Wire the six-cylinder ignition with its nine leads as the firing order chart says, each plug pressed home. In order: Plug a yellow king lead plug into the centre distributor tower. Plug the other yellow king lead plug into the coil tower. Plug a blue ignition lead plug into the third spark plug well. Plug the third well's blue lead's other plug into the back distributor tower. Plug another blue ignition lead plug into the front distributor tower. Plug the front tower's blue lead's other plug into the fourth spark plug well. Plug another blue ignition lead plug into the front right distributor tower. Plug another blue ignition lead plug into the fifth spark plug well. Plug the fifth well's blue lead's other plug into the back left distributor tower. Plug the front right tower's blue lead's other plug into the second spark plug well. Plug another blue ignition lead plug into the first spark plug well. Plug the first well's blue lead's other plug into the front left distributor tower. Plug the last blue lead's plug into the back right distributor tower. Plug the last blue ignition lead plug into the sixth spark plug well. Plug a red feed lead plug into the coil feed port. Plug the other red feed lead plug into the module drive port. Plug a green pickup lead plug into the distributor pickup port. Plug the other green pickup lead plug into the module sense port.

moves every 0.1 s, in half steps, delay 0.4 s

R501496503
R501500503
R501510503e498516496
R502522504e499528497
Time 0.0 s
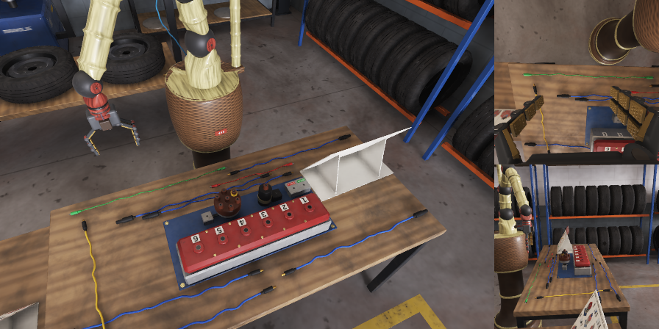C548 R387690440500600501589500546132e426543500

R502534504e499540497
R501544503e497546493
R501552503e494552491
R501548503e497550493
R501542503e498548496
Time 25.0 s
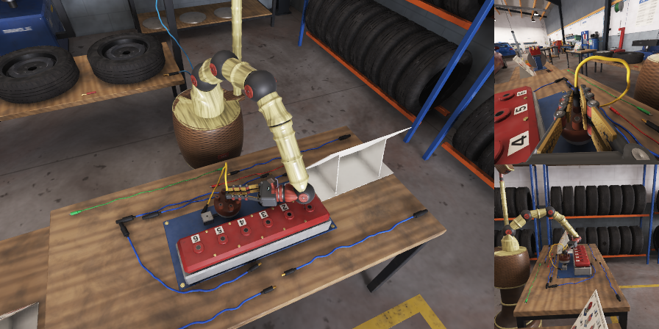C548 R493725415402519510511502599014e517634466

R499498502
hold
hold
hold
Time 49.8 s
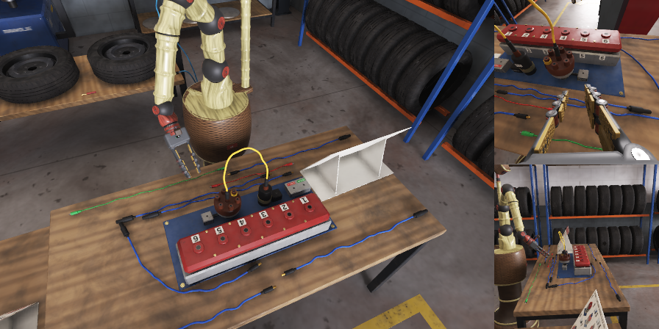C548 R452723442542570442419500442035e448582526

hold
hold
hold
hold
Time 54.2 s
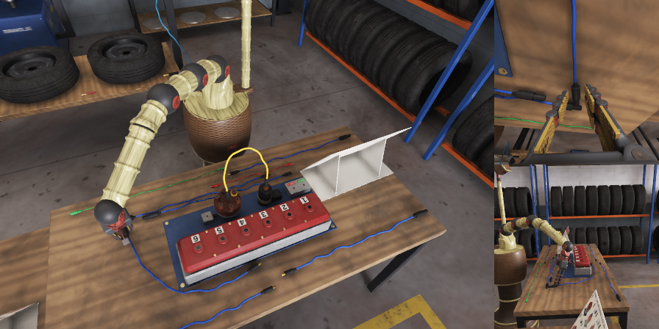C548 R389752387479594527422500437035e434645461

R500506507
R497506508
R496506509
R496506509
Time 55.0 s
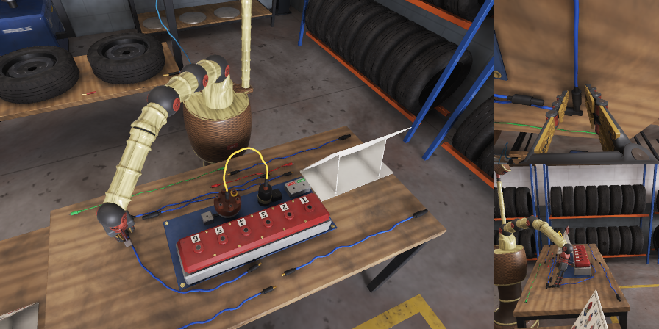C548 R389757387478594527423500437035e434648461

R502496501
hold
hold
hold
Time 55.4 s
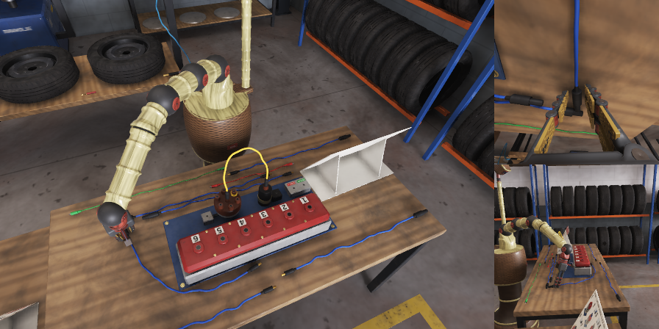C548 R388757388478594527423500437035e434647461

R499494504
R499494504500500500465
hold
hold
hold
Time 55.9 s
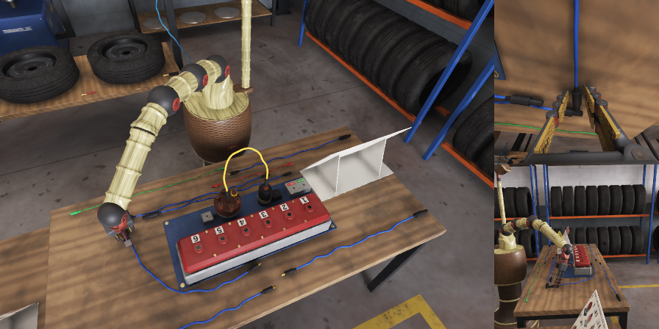C548 R388757388478594527423500437035e434648461

hold
hold
hold
hold
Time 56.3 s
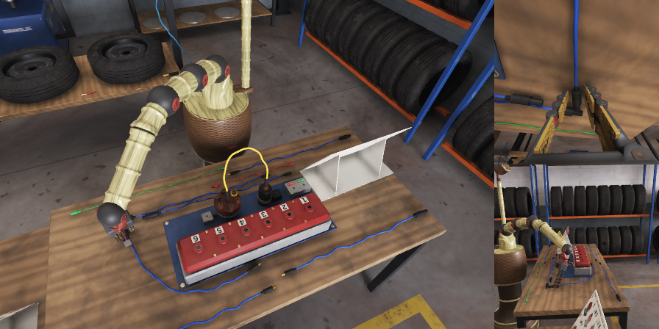C548 R388757388479594527423500437035e434647461

hold
hold
hold
hold
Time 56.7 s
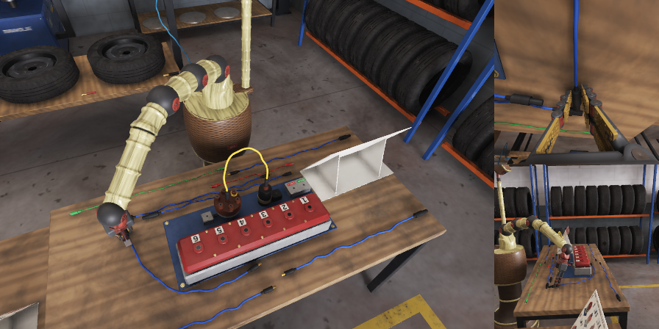C548 R388757388478594527423500437021e434647461

hold
hold
R502494504
hold
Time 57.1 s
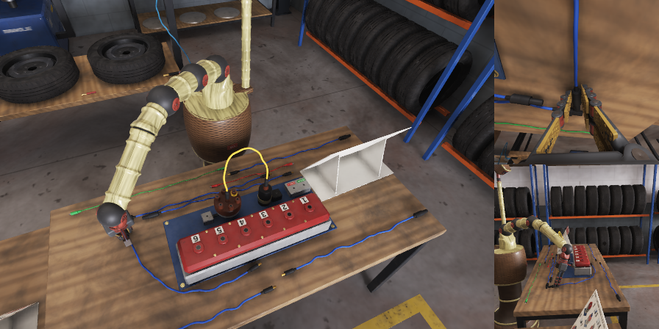C548 R388757388478594527423500437020e434647461

R502494504
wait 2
R510472499498498499500
R522448495495496497500
R545422489487492491500
R566418490482488484500
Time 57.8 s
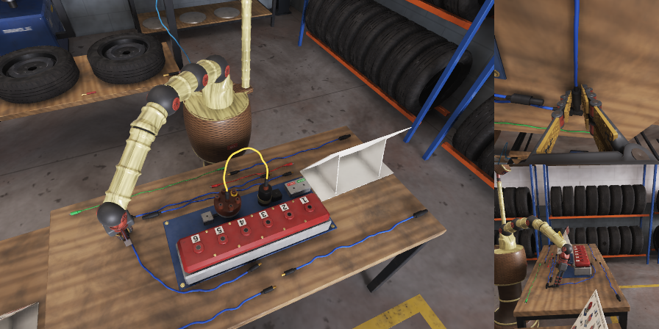C548 R388757388478594527423500437020e434647461

R580422490478484479500
R585436493478482476500
R588446493477480473500
R591448492476482470500
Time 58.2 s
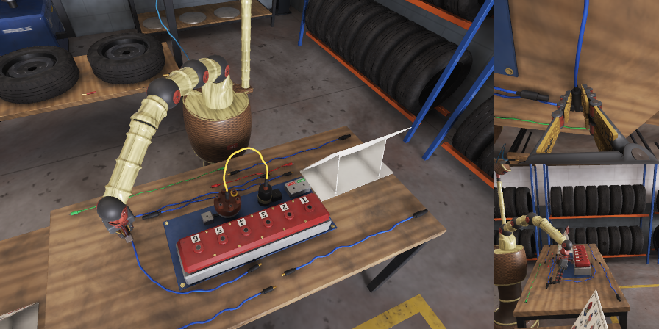C548 R393749387480595522424500434020e436638463

R593450493478482471500
R596450496479482470500
R602452497480480468500
R605452497480480468500
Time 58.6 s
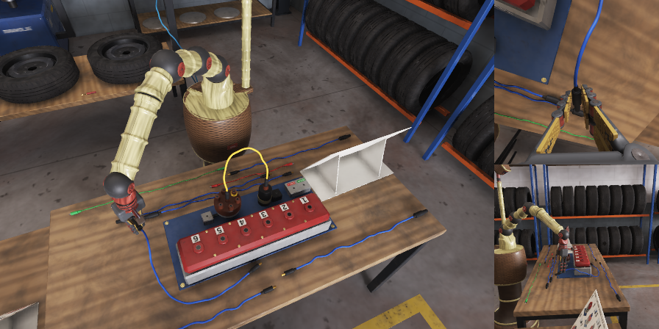C548 R410735384493600505433499425020e441618472

R608452496480480468500
R608454496483482467500
R609458497483480467500
R611460498486478467500
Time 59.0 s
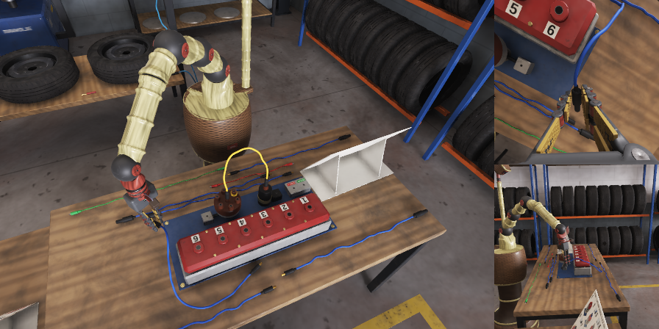C548 R429726383514599490443500418020e445607479

R611460498486478467500
R612464501489478466500
R610466503489478466500
R611466505490478465500
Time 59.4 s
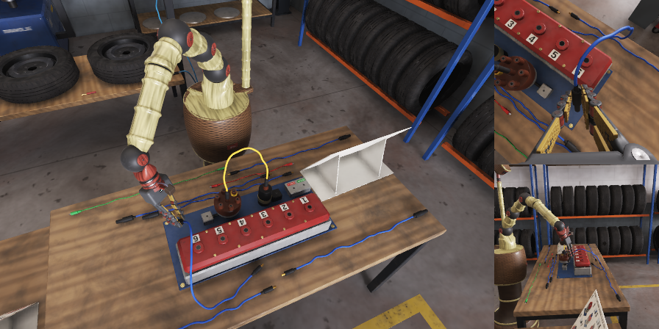C548 R451717381536592481455499411020e449601484

R611468510490480465500
R609474516491482463500
R607480522492484461500
R604486527492486461500
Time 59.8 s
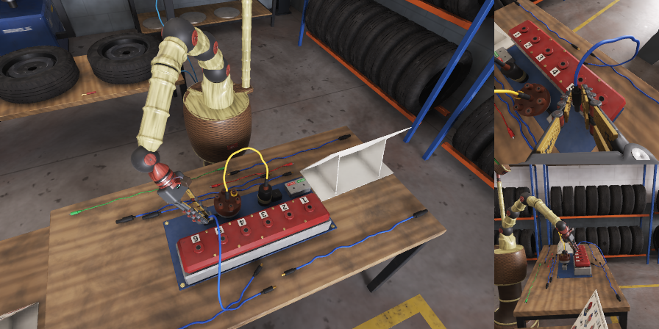C548 R474710381558580481469500405020e452601483

R604496534493488460500
R601506539495490461500
R591522533495492468500
R577534521496494476500
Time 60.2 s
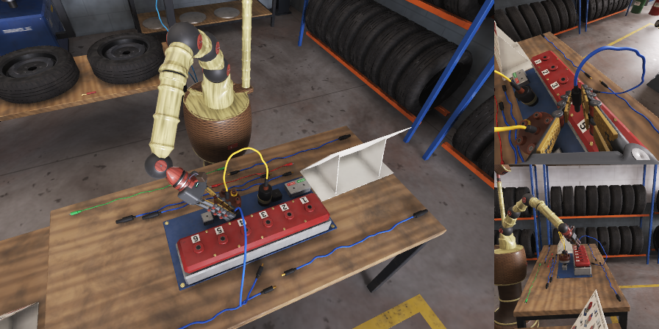C548 R496705383577562485481500402020e456603481

R556536513
R534530506500500493500
R517514504499500497500
hold
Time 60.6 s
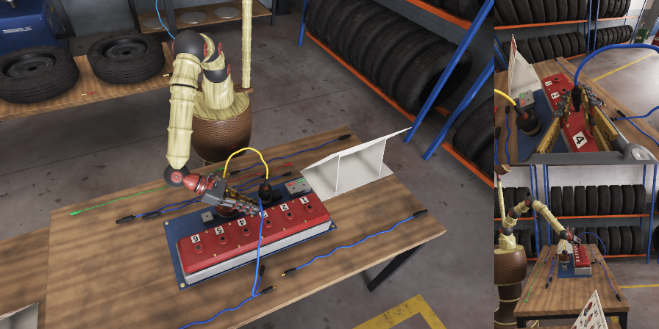C548 R516706389591541488488499401020e461608477

hold
hold
hold
hold
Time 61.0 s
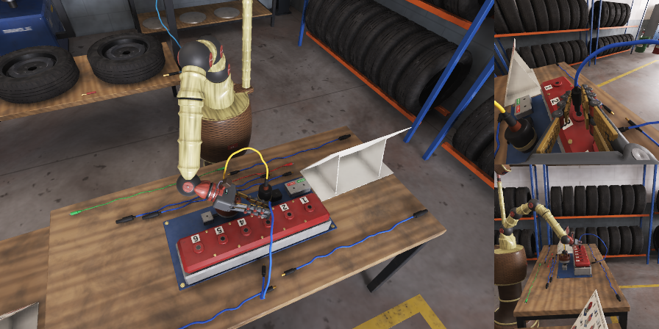C548 R525713391593534490489500401020e464614473

R501498503
R501500503
hold
hold
hold
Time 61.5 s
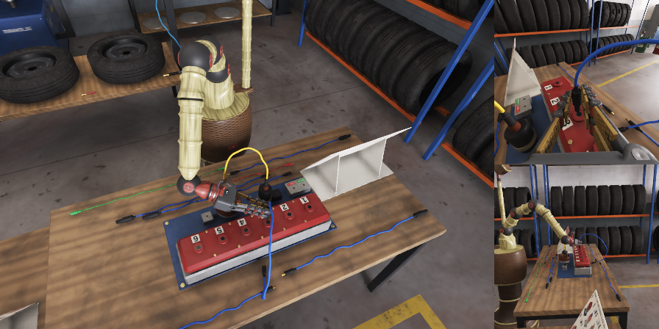C548 R525713391593534490489500401020e464614473

hold
R502500501
R503504499
R503506499
R503506499
R500506500
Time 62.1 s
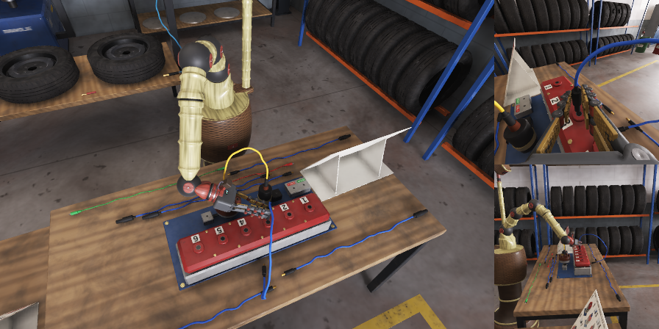C548 R525713391593534490489500401020e464615473

R500506500
R502506501
R502508504
R502508504
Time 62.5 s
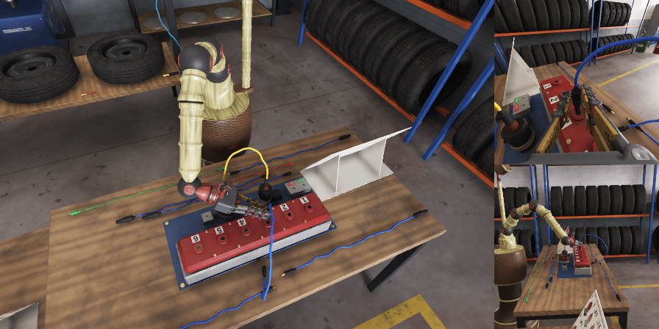C548 R525715390593534490489500401020e464616472

R501508503
R499508502
R501508503
R499508502
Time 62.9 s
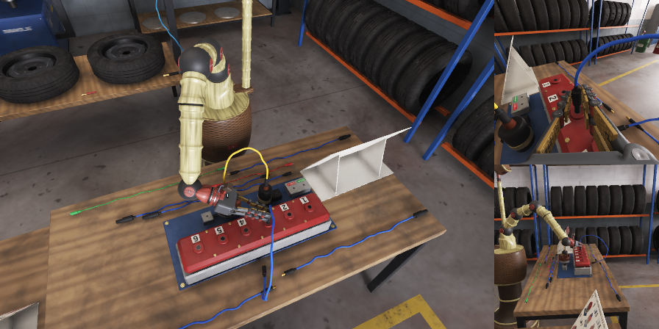C548 R525717390593534490489500401020e464618471

R501506503
R499508502
R499510502
R499512502
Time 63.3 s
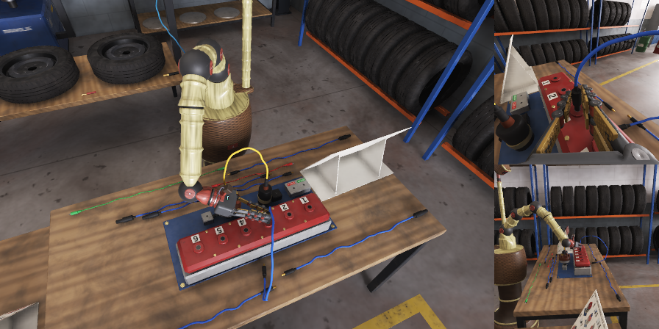C548 R525720390593534490489500401020e464620470

R501512503
R501512503
R501514503
R501518503
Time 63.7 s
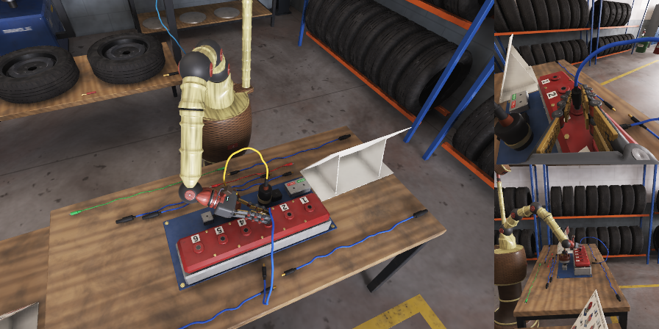C548 R525721390594534490489500401020e464621469

R502520501
R502522501
R501520503
R501518503
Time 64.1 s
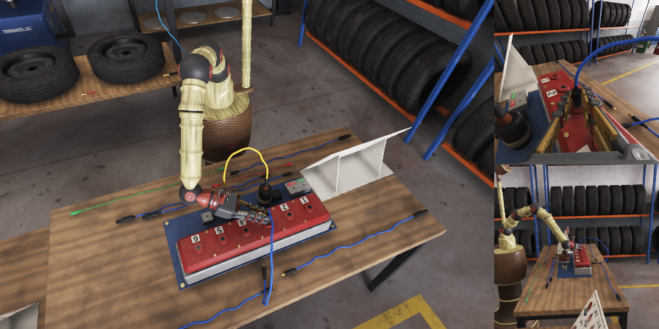C548 R525723390594533490489500401020e464623468

R501522503
R501526503
R501530503
R500498500500500500500
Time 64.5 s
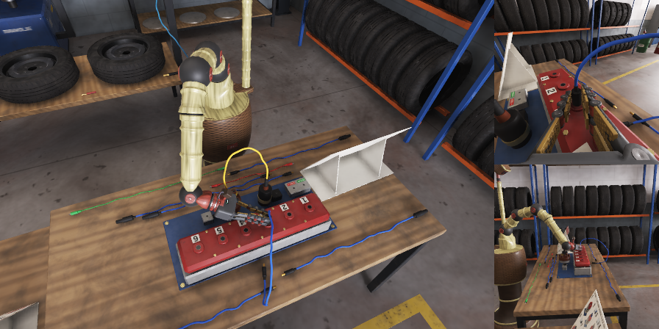C548 R525725390594533490490500401020e464624467

R502498501499502504500
hold
hold
hold
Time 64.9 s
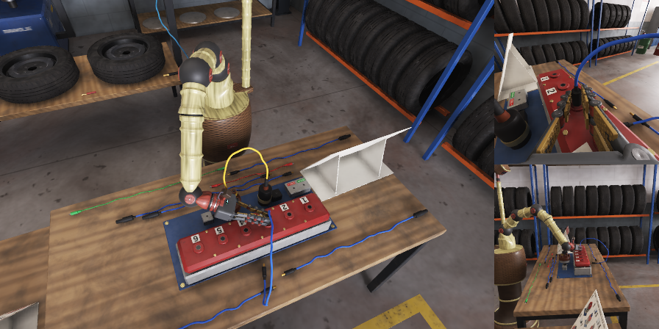C548 R525725390594532490490500401020e463626466

hold
R501496503498500503500
R501492503
hold
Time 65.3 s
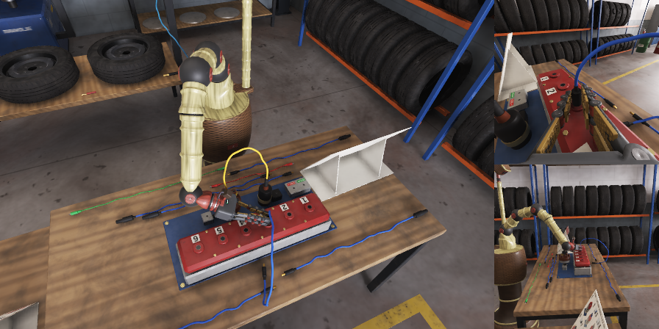C548 R525725389594533490489501401020e464624467

hold
hold
R499496502
R499498502499500502510
R499500502499500502508
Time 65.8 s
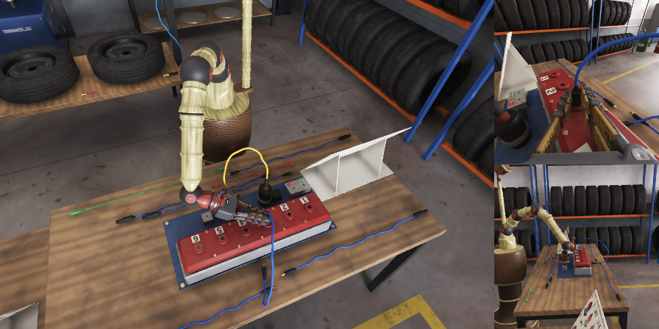C548 R525725389594534490489500401020e464623468

hold
hold
hold
hold
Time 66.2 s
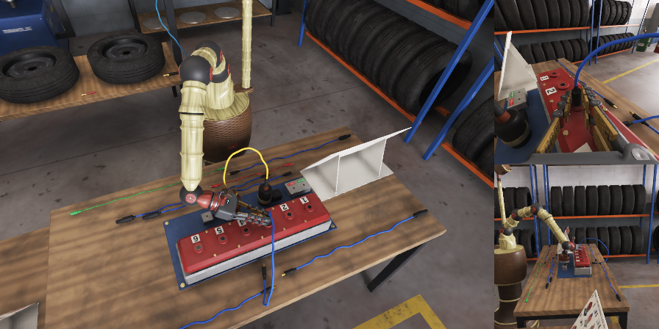C548 R525725389593534490489500401020e464623468

hold
R501496506
hold
hold
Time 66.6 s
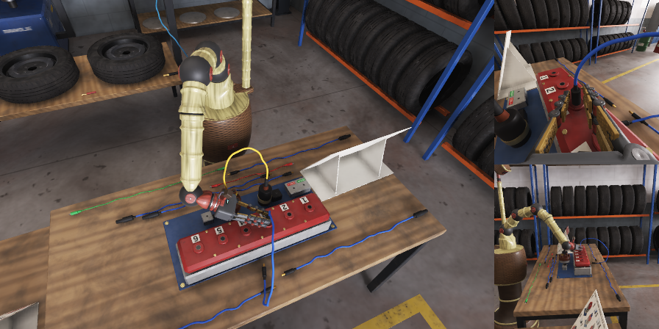C548 R525725389593534490489500401028e464623468

hold
R477492506
R449484509499496502500
R421472515500486507500
R413464517500476512500
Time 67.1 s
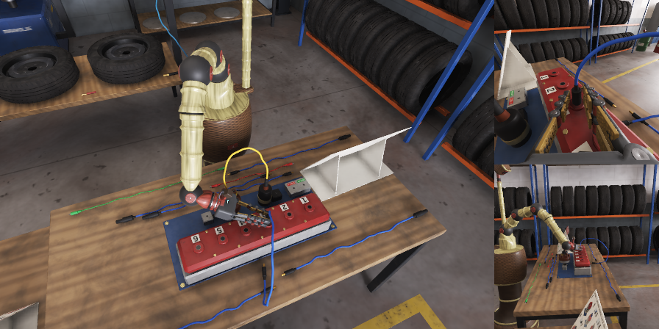C548 R525725389593534490489500401028e464623468

R429464518501470517500
R450470518501464517500
R473472516500462519500
R481474514498462518500
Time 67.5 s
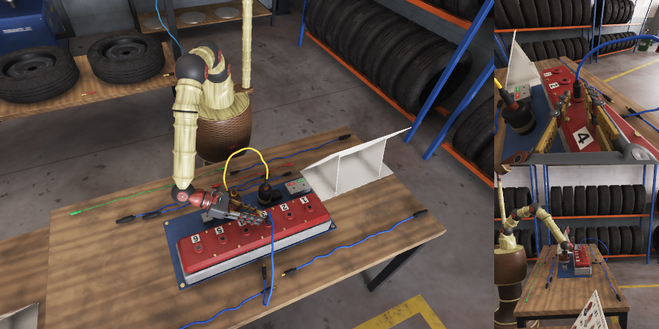C548 R516723391593536493493499400028e459622469

R490472512495462518500
R490476512495462518500
R492478509495462516500
R490480508493462515500
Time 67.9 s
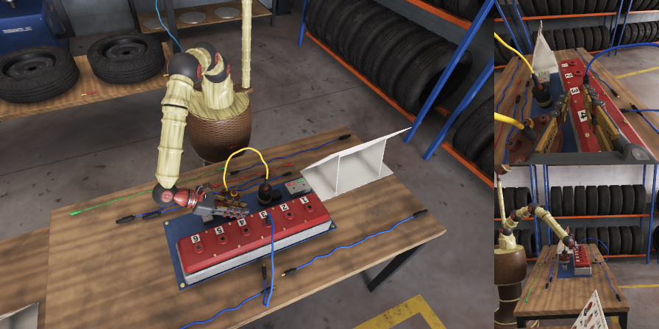C548 R504717394587547514516500401028e455621468

R490480505493462515500
R491480506491462513500
R491484506491462513500
R490482505490462512500
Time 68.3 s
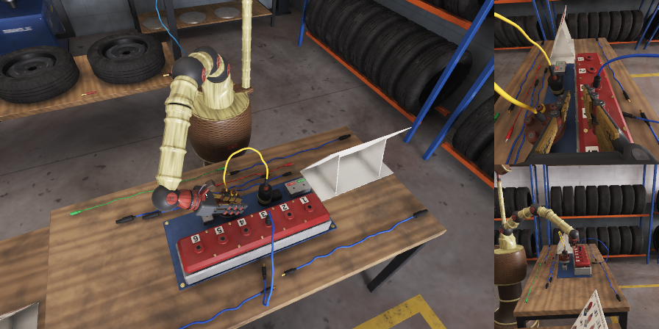C548 R501712396575557534542500409028e459624466

R488482504490464512500
R486482503491464511500
R488484504489462510500
R489486502487462508500
